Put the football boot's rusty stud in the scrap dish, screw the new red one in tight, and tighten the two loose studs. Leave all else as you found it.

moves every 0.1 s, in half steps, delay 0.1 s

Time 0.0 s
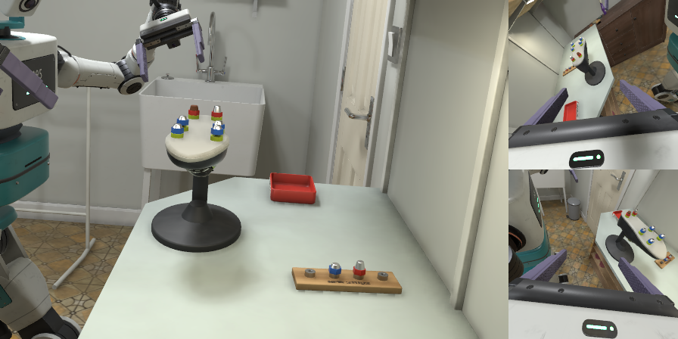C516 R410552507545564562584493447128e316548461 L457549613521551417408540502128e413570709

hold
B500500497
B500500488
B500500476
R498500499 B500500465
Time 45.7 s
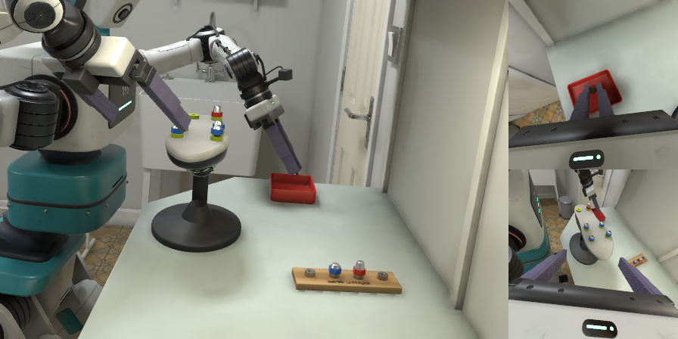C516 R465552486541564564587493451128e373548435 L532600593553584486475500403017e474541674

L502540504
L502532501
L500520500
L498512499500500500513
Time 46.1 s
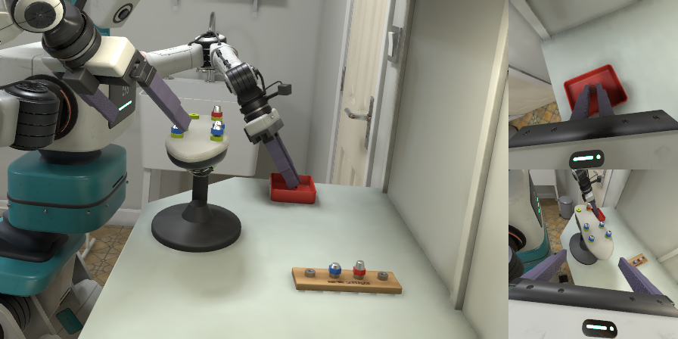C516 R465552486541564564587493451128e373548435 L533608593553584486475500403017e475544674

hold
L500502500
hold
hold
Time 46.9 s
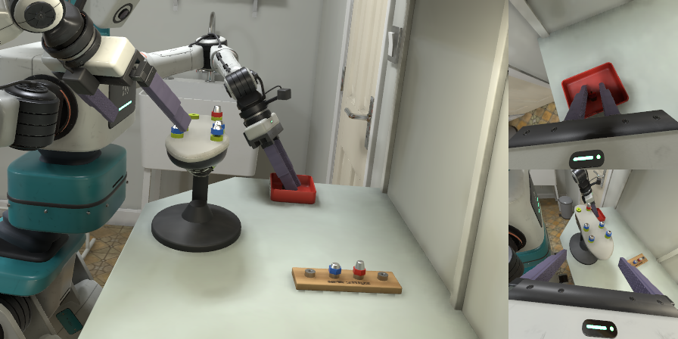C516 R465552486541564564587493451128e373548435 L533609593553584486475500403030e475545674

hold
R509506492496502502478 L500490500
R523514483490504502460 L499478502500498500500
R540526469485506503460 L494464500496492502500
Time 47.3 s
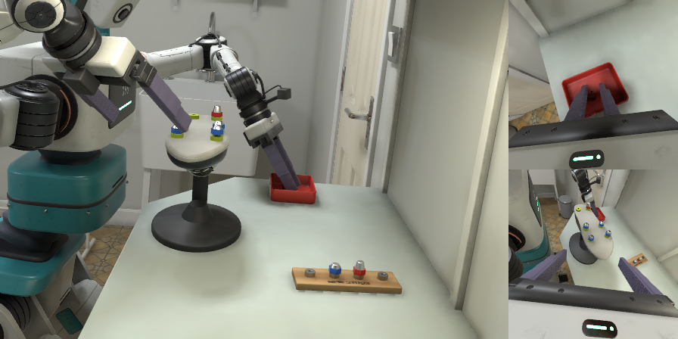C516 R466553485542566562586493450128e375547434 L533608593553584486475500403030e475544674

R558536455478510504460 L487452500489484504500
R572544444472514505462 L477444502481466507500e489472504
R582548436469516505460 L469442502470450511500e486472504
R583550432468516504479 L463442503461434514500e485476508
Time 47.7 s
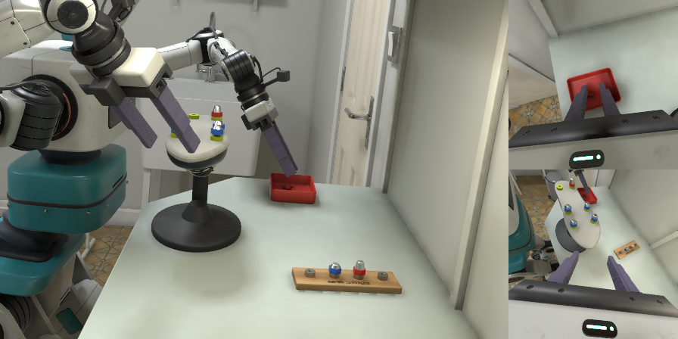C516 R480562474543577546583486446051e388544429 L529597594552584487495488401030e472538675

R586550431466518502487 L461444506456426517500
R586548434466518502500 L462446504457428516500
R586546440469518502500 L468452504464438511500
R588542457474522499500e638600490 L477466502474456509500
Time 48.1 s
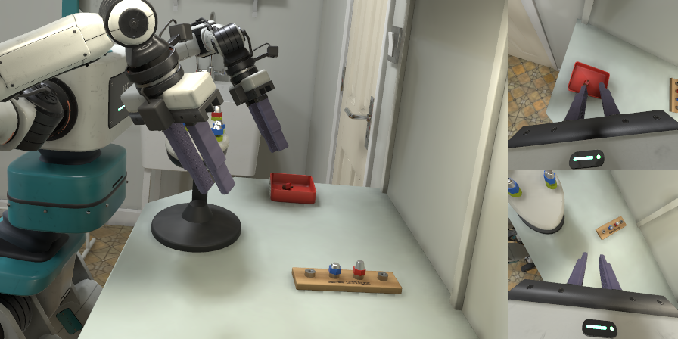C516 R499573459544587521577475441029e410553423 L520584595550586486547460421030e469535676

R588536478479526497500e636588511 L486480501483472507500
R588526508484524500500e632562527 L493490502493486505500
R590526533492524503500e625532536 L499498502499496502500
R590530549498522511500e618500544
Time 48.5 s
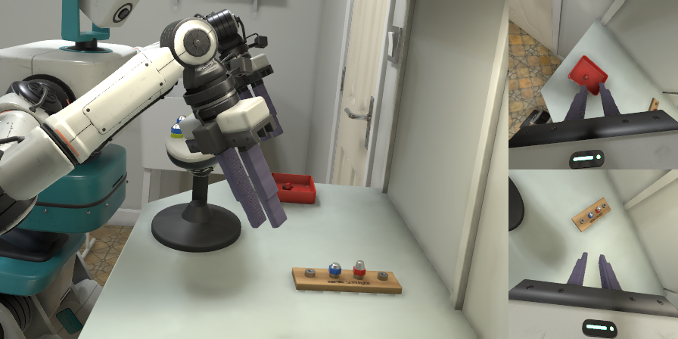C516 R518580457545589502566468432029e439567428 L517580595549586487562455436030e468533676

R584532556500518521500e612480551 L500500500
R578536562501514530500e608462562
R574542564504510535500e604448572
R568542559504510535500e592446580 Le500502500
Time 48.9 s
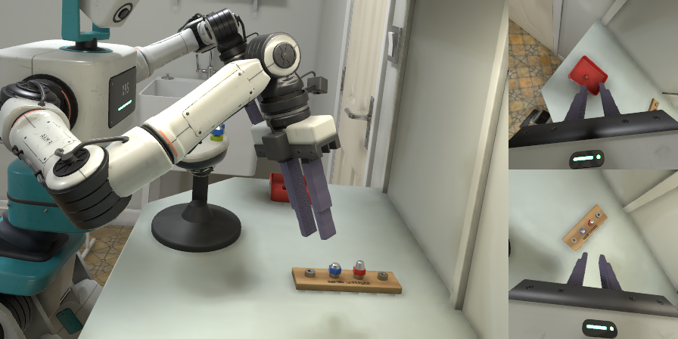C516 R534587468531595498562479424029e458563438 L517580595549586487562455436030e468533676

R563538552504510532500e582454589
R551532542502508525500e567472587
R536530531500504518500e548488573
R521522518499502510500
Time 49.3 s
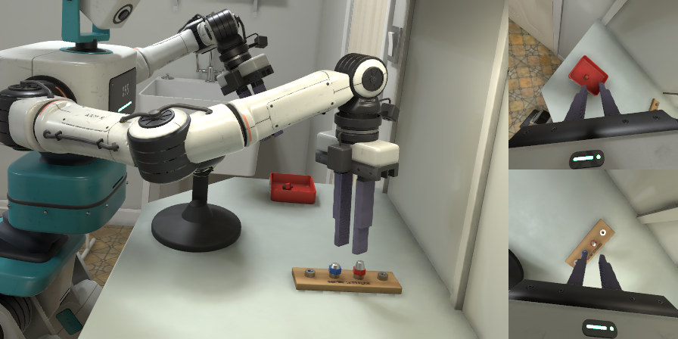C516 R548596479505600500560497420029e477553457 L518580595549586487562455436030e468534676

R510514506
R504508501
R502504501501500498500
R500500500
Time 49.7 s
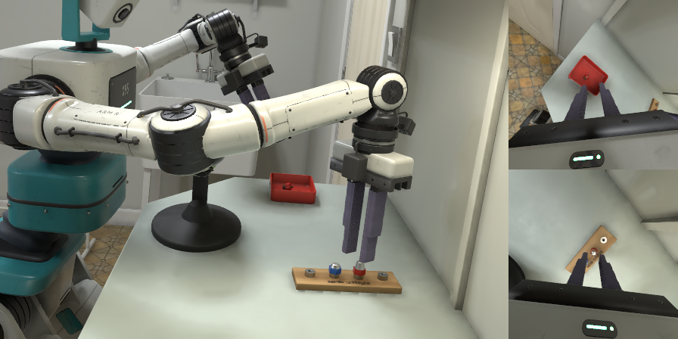C516 R551600482500600500559500419029e481553464 L517580595549586487562455436030e468533676

hold
hold
R503502503
R507506504
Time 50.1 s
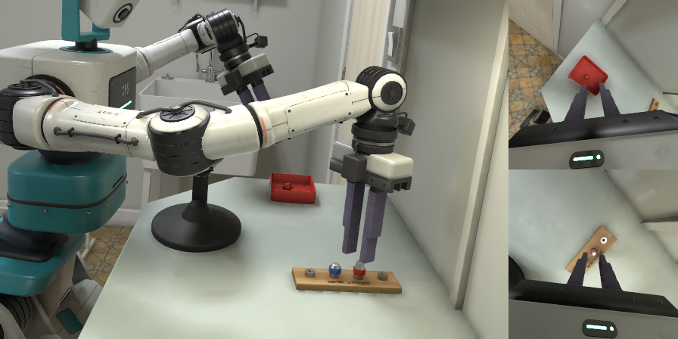C516 R551600482500600500559500419029e481553463 L517580595549586487562455436030e468533676

R509514505
R506520505500498500500
R503526503
R502526501
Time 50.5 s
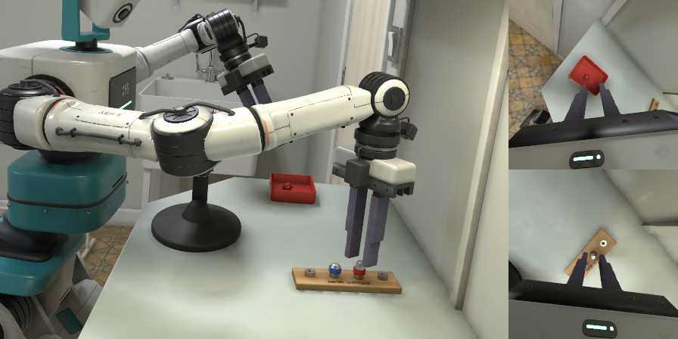C516 R552603483500600500559500420029e482554465 L517580595549586487562455436030e468533676

R500520500
R500512500
R500506500
hold
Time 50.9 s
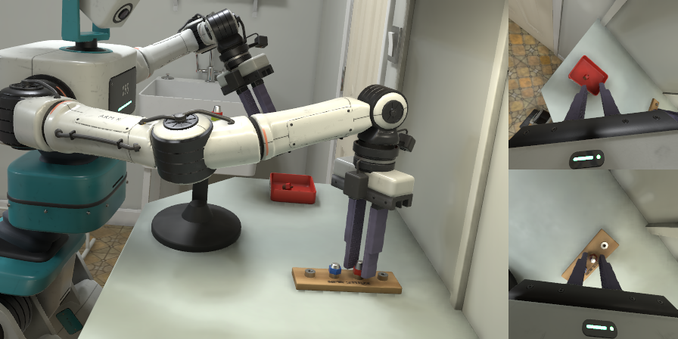C516 R552607483500600500560500420029e481557464 L517580595549586487562455436030e468533676

R500500500500500500471
hold
hold
hold
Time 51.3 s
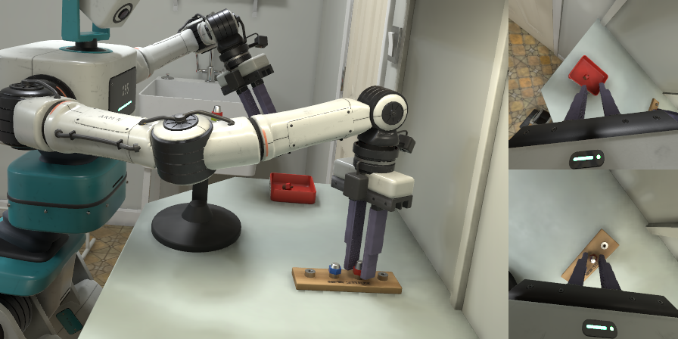C516 R552608483500600500560500420018e481557464 L517580595549586487562455436030e468533676

hold
hold
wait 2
R500494500
R500486500
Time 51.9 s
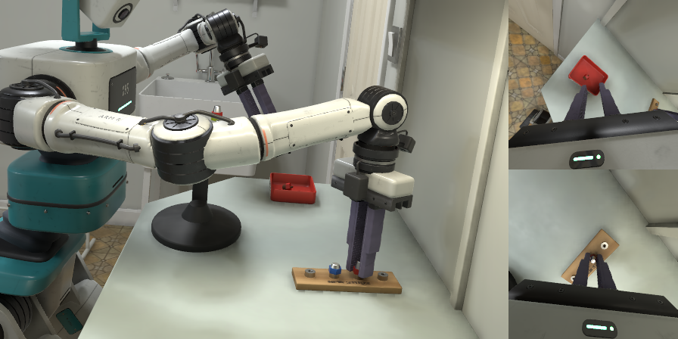C516 R552607483500600500560500420017e481556464 L517580595549586487562455436030e468533676

R497472503500496497500
R493458508500490494500
R484440515499476489500
R476430524497460479500
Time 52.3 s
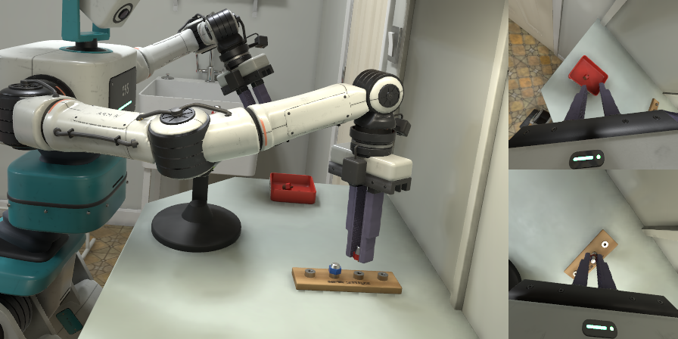C516 R551600484504600500565497424017e481554463 L518580595549586487562455436030e468533676

R466430534495444469500
R459430541490434465500
R454428547485426463500
R449426553477422462500
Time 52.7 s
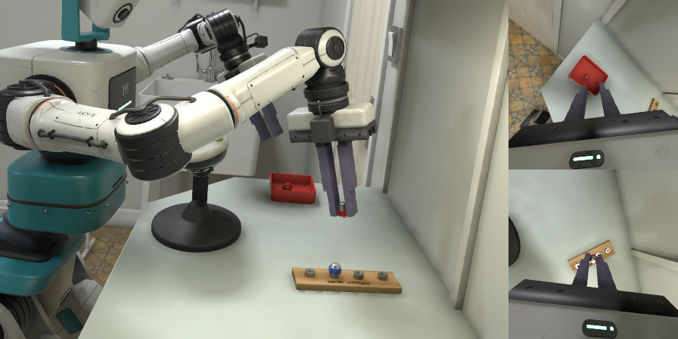C516 R543584492529596500588474460017e472552451 L517580595549586486562455436030e468533677

R443426557471420467500
R442428561465418473500
R439432564462414483500
R436434569460412492500e501446514
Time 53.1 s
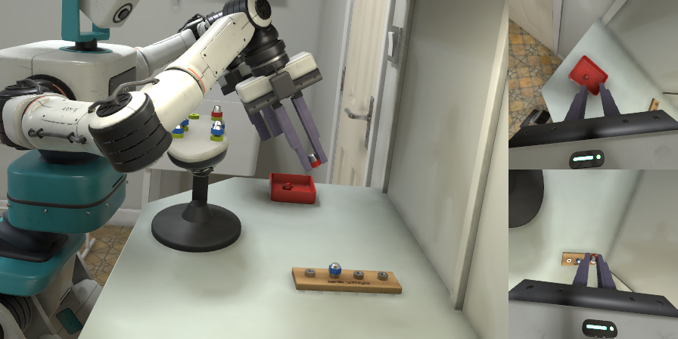C516 R531568505551586503583450525017e466547445 L517580595549586487562455436030e468533677

R434438570456410496500e496422520
R431440570456410499500e495418527
R426450568458412503500e492420533
R418462567460414510500e493422542
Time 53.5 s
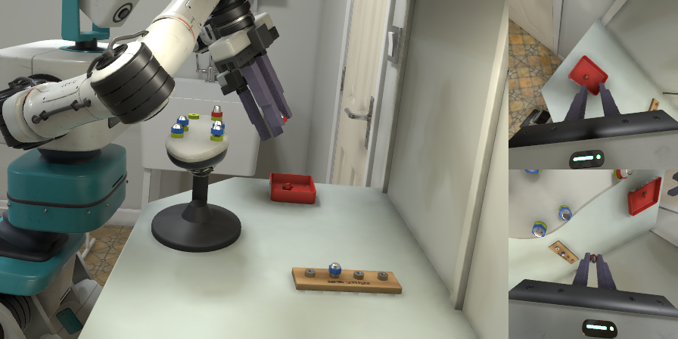C516 R516554521549587509542468585017e465533449 L517580595549586487562455436030e468533676

R413476565460416518500e497426550
R407490562462418528500e493424560
R402498561467420535500e495434564
R402502558473422537500e501448567
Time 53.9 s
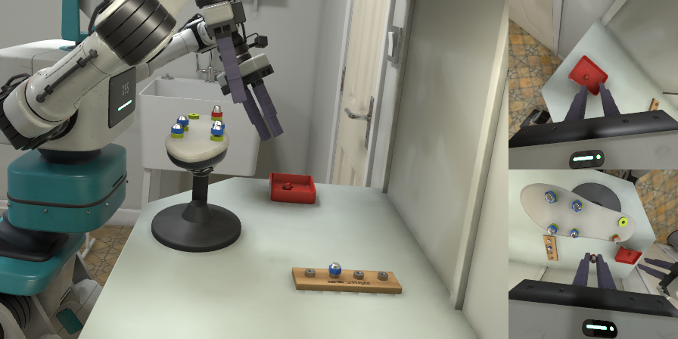C516 R495550535527596507483498598017e464515460 L517580595549586487562455436030e468533676

R416504549480432533500e510470559
R435506539488446526500e508480546
R458508524494464519500e503488527
R478508513498482511500
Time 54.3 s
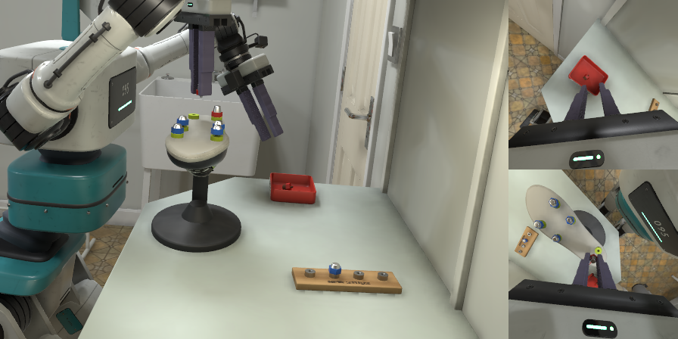C516 R478551545502600500437501578017e465506474 L517580595549586487562455436030e468533676

R492506506
hold
hold
hold
hold
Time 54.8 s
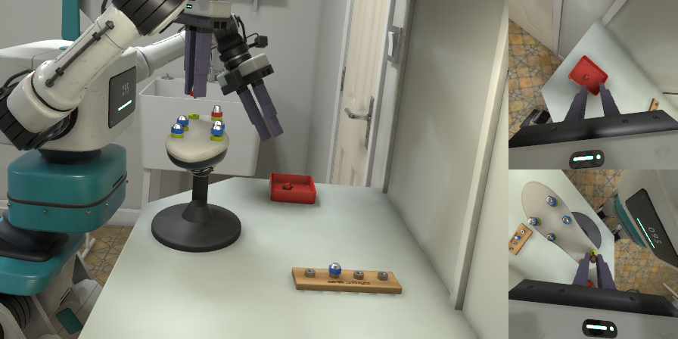C516 R477552546500600500435500576017e465507475 L517580595549586487562455436030e468533677

R501504498500486500500
R500510500500472500500
R500518500500462500500
R499522502500456500500e515520497
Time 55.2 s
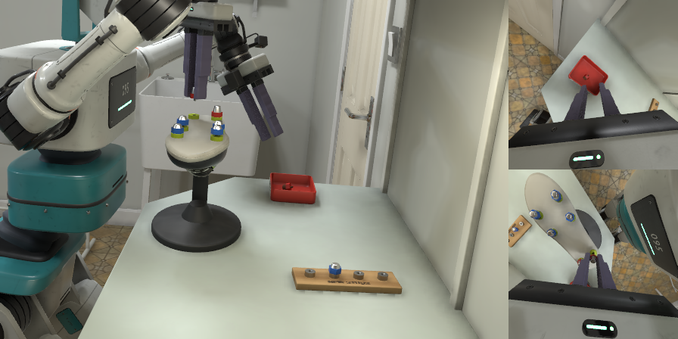C516 R477553546500600500425500566017e467508475 L517580595549586487562455436030e468533677

R499524502500468500500e511516496
R500522500500484500500e508512497
R500518500500494500500
R500514500500498500500
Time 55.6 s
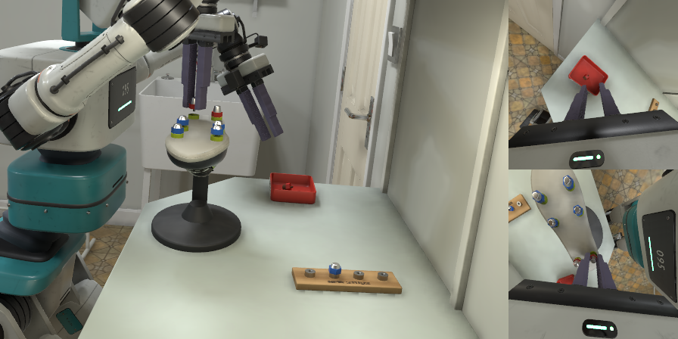C516 R477559546500600500413500549017e470512474 L517580595549586487562455436030e468533677

R500508500
R500504500
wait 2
R502504501500546500500
R502504501500590500500e473470495
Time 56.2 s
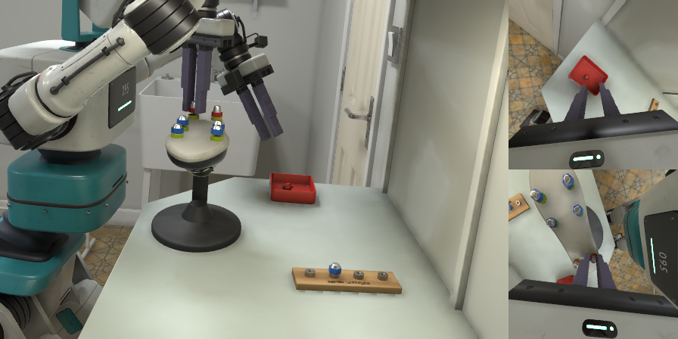C516 R477560546500600500415500553017e469512474 L517580595549586487562455436030e468533676

R502504501500604500500
R500504500500606500500
R500504500500608500500e463466500
R500504500500608500500
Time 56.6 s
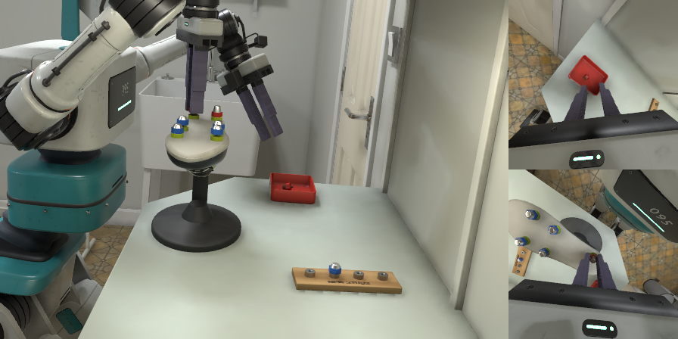C516 R477560546500600500468500595017e464507473 L517580595549586487562455436030e468533676

R502504501500608500500e464466505
R502504501500608500500
R502504501500608500500e460468510
R500504500500606500500
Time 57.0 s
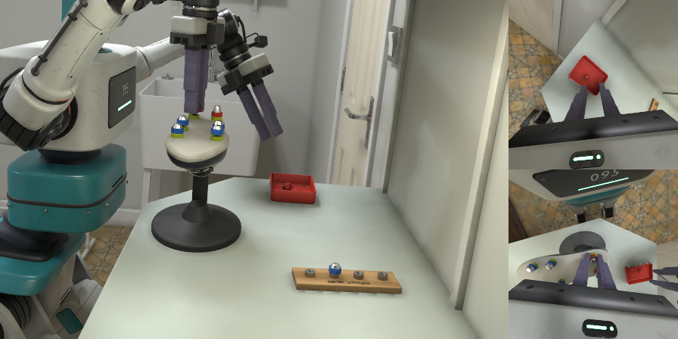C516 R477560546500600500548500588017e456499474 L517580595549586487562455436030e468533676

R500504500498606499500e459468514
R502504501500608500500e468474515
R502504501500608500500e482486508
R502504501500606500500e495496503
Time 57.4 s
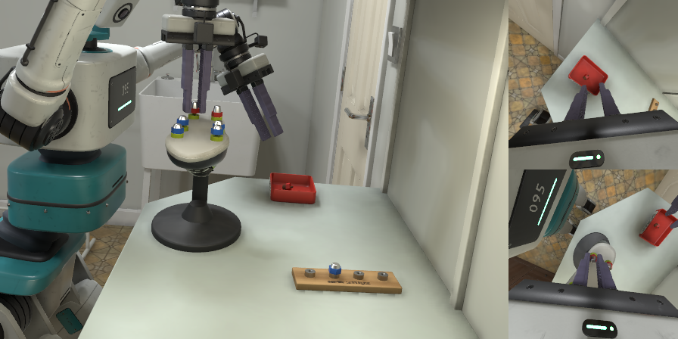C516 R477560546500600500597500526017e448493476 L517580595549586487562455436030e468533676

R502504501500606500500e499500502
R502504501500608500500e502500501
R502504501500608500500e504502501
R502502501500608500500e502502501
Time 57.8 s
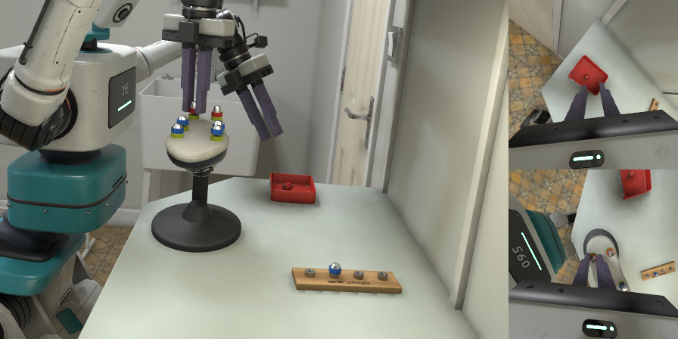C516 R477560546500600500579500439017e447492477 L517580595549586487562455436030e468533676

R502502501500608500500e503502500
R502502501500606500500e499498502
R502500501500606500500e499498502
R502500501500606500500e499500502
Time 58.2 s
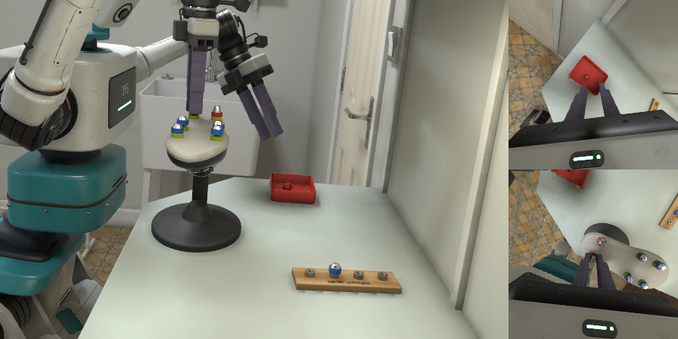C516 R477560546500600500520500402017e447492477 L517580595549586487562455436030e468533677

R502498501500606500500e500500500
R502498501500606500500e503500500
R502496501500606500500e502500501
R502496501500598500500e500500500
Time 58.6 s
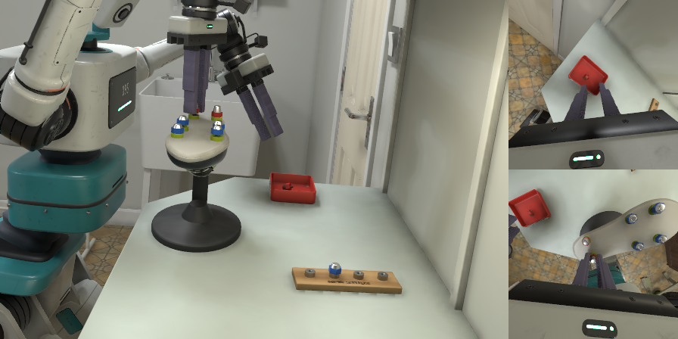C516 R477560546500600500442500418017e447492477 L517580595549586487562455436030e468533676

R502496501500560500500
R502496501500520500500
R502496501500504500500
hold
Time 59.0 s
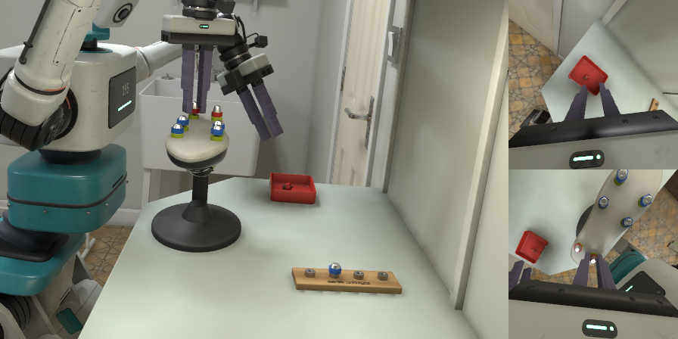C516 R477560546500600500411500453017e446492477 L517580595549586487562455436030e468533676

hold
R502498501
R502500501500498500511
hold
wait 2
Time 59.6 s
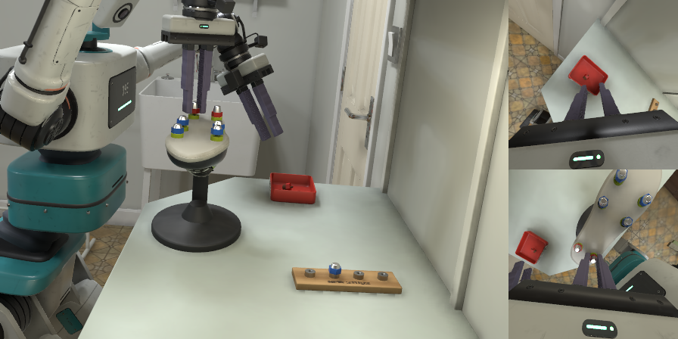C516 R477560546500600500411500454019e446492477 L517580595549586487562455436030e468533676

R500502500500500500500
hold
R498500499500492500500
R498500499500454500500
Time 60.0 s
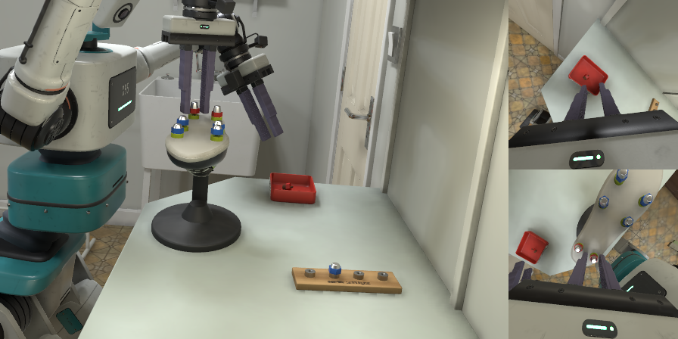C516 R477560546500600500412500453028e446492477 L517580595549586487562455436030e468533677

R500500500500416500500
R500500500500400500500
R500500500500396500500
R500500500500396500500
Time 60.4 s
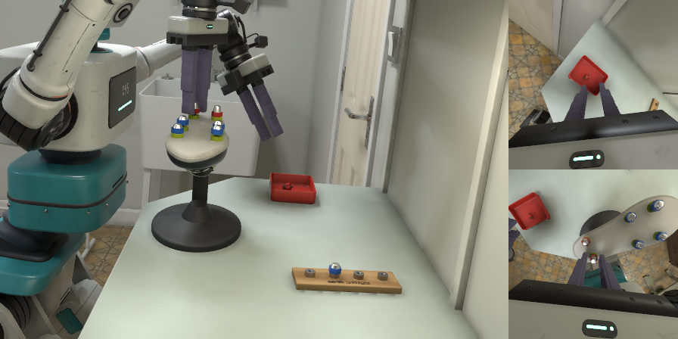C516 R477560546500600500466500406028e455499474 L517580595549586487562455436030e468533677

R500500500500396500500
R500500500500396500500
R500500500500396500500e533530499
R500500500500396500500
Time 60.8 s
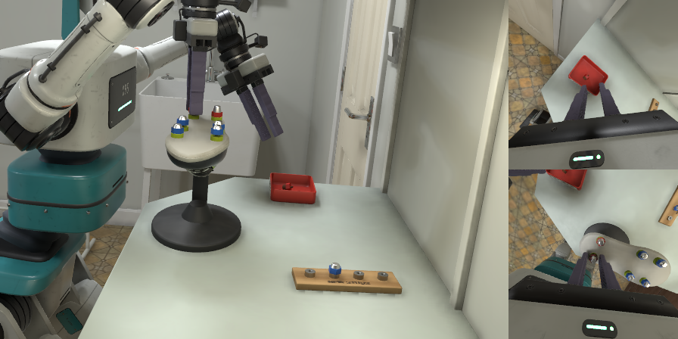C516 R477560546500600500544500410028e464506473 L517580595549586487562455436030e468533677

R499502502499396502500
R500502500499396502500e530532505
R500500500500396500500e521524503
R500500500500396500500e510512501
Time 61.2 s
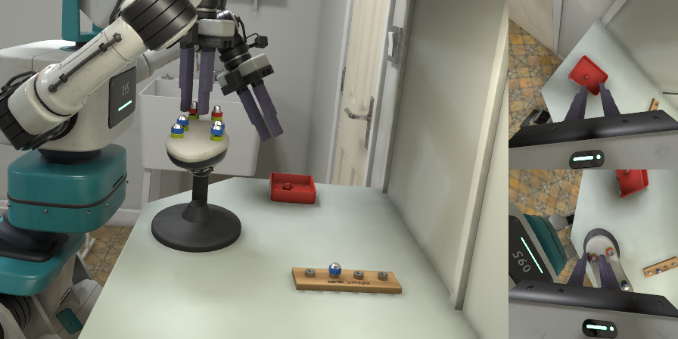C516 R477560546500600500592500460028e469511474 L518580595549586487562455436030e468533677

R500500500500396500500e500500500
R500500500500396500500e502502501
R500500500500396500500e503502500
R500500500499394502500e498498499
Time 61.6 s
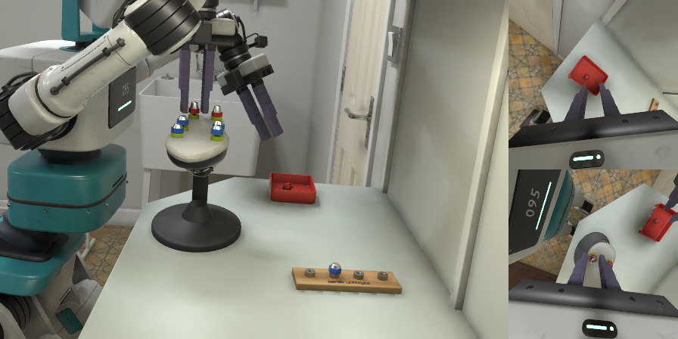C516 R477560546500600500592500538028e470513474 L517580595549586487562455436030e468533677

R500500500499394502500e502502501
R499500502500396500500e502504501
R500500500500396500500e498498499
R500500500500396500500e496494499
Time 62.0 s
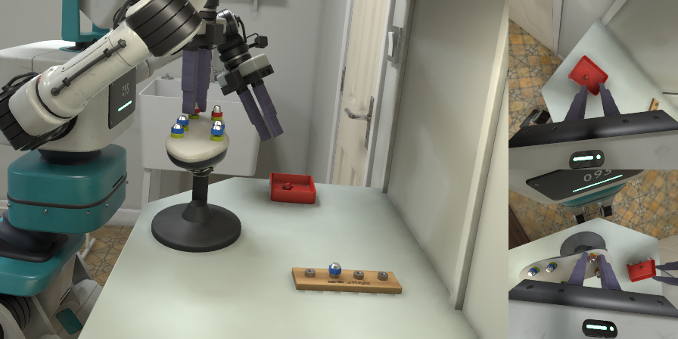C516 R477560546500600500526500596028e470513474 L518580595549586487562455436030e468533676

R500500500500396500500e501502498
R500500500500396500500e502502501
R500500500500396500500e497496500
R500500500500396500500e502502501
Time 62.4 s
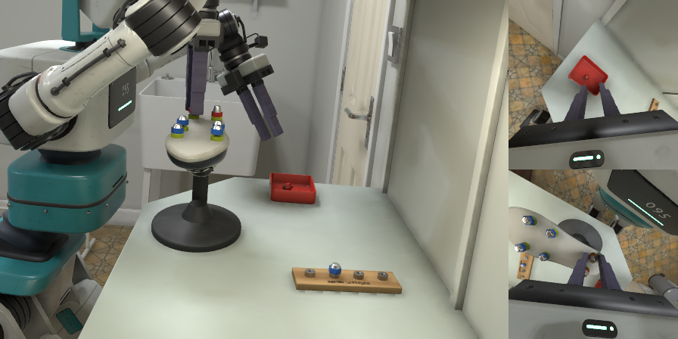C516 R477560546500600500449500586028e470513474 L517580595549586487562455436030e468533676

R500500500500402500500
R500500500500440500500
R500500500500480500500
hold
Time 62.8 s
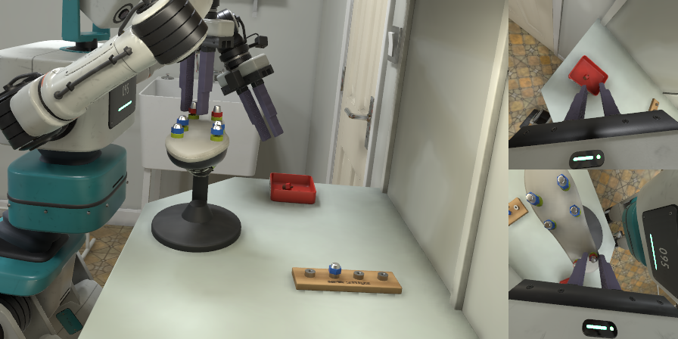C516 R477560546500600500416500554028e473516475 L518580595549586487562455436030e468533676

R500500500500500500483
hold
hold
hold
hold
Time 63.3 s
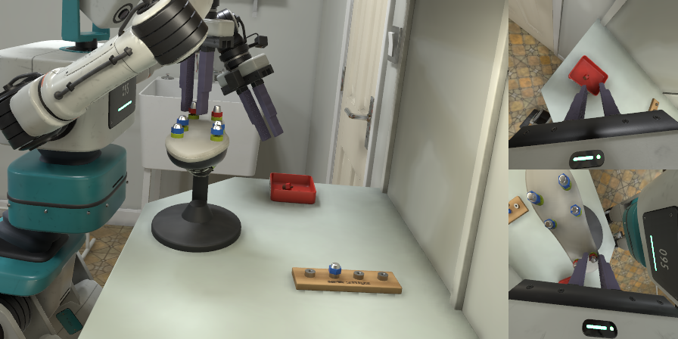C516 R477560546500600500415500553018e473516475 L517580595549586487562455436030e468533676

hold
R500500500498508499493
R500500500498546499500e484480497
R500500500500584500504
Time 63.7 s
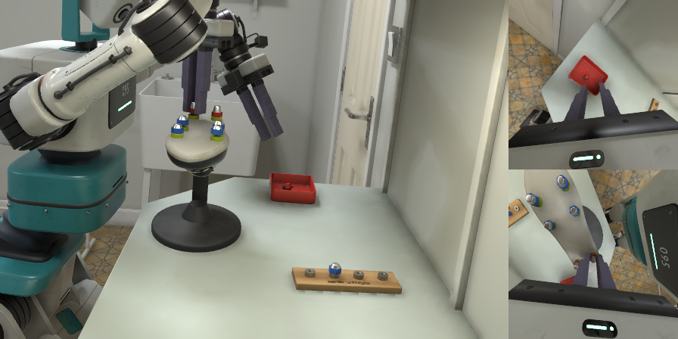C516 R477560546500600500419500559017e473516475 L518580595549586487562455436030e468533676

R500500500500602500500e470466492
R500500500500604500500
R499500502500604500500e466466497
R499500502500604500500
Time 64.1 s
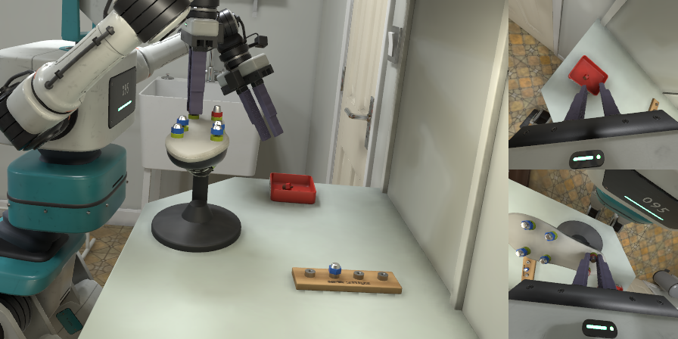C516 R477560546500600500494500600017e465507473 L517580595549586487562455436030e468533676

R499500502500604500500e465466501
R499500502500604500500
R499500502500604500500e464468505
R499500502500604500500
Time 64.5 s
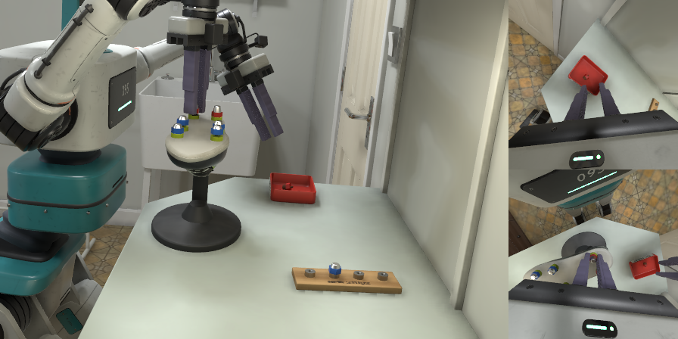C516 R477560546500600500567500574017e457500474 L518580595549586487562455436030e468533676

R499500502500604500500e461468511
R500500503500604500500
R500500503500604500500
R500500503500604500500e472480511
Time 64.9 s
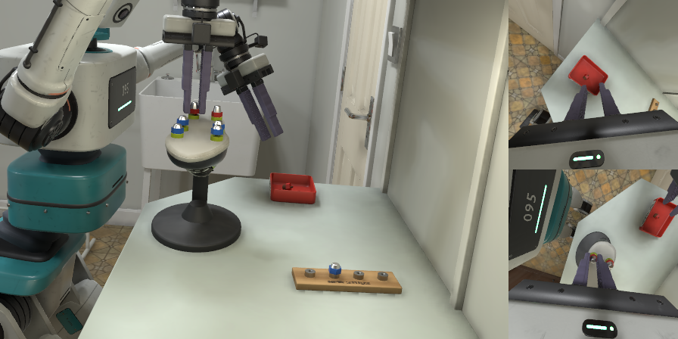C516 R477560546500600500599500512017e450495476 L517580595549586487562455436030e468533676

R500500503500604500500e490492505
R500500503500604500500e499500502
R500500503500604500500e503502500
R500500503498604499500e502500501
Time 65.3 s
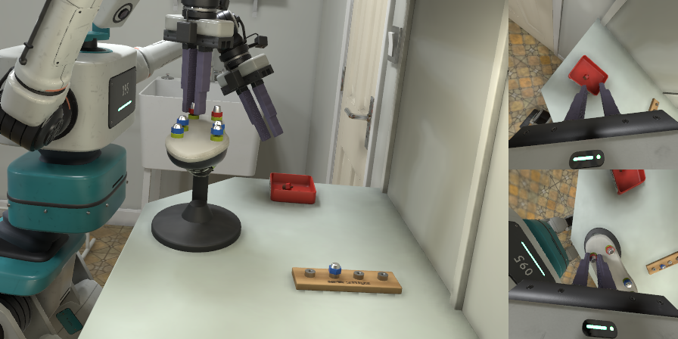C516 R476560546500600500578500437017e447492477 L517580595549586487562455436030e468533676

R502500501500604500500e499498502
R502500501500604500500e499498502
R502500501498604499500e503502500
R502500501498604499500e503502500
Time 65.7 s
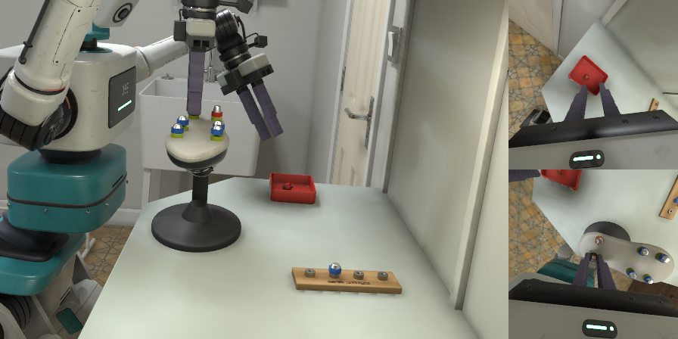C516 R476560546500600500508500400017e446492477 L517580595549586487562455436030e468533677

R502500501500604500500e503502500
R502500501500604500500e499498502
R502500501500604500500e499500502
R502500501498598499500e503502500
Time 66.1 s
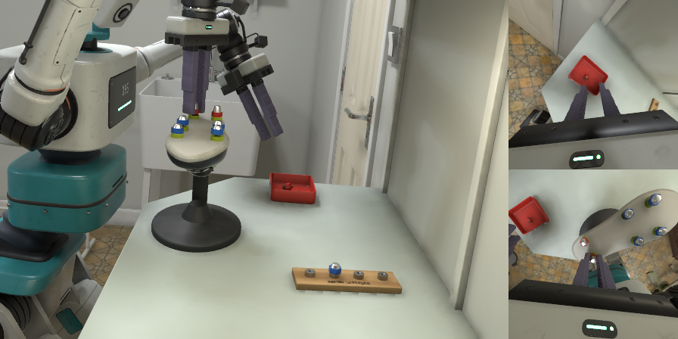C516 R476560546500600500434500425017e447492477 L517580595549586487562455436030e468533677

R502500501500560500500
R500500500500520500500
hold
hold
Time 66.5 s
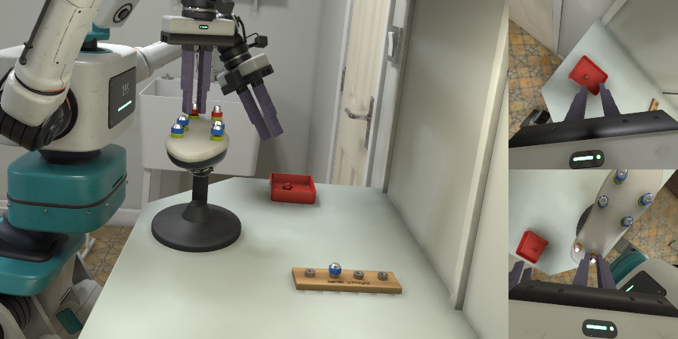C516 R476560546500600500411500454017e447492477 L517580595549586487562455436030e468533676

R500500500500500500511
hold
hold
hold
R500500500500492500500
